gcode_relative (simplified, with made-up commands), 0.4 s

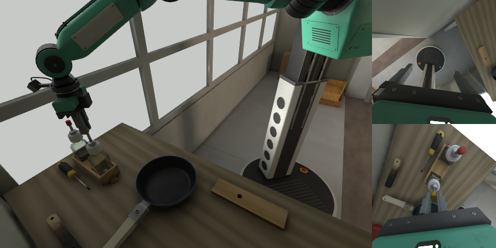R 125 -964 221, -1 -1 -100, -100 9 1, 15. L 348 -5 461, 0 0 -100, 0 -100 0, 110. Base. Camera 645 -724 542, -81 12 -57, 19 98 -6

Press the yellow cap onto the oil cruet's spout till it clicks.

T1 G91 G1 X0.0 Y0.1 Z-7.2 A0.0 B0.0 C0.0 S0.0
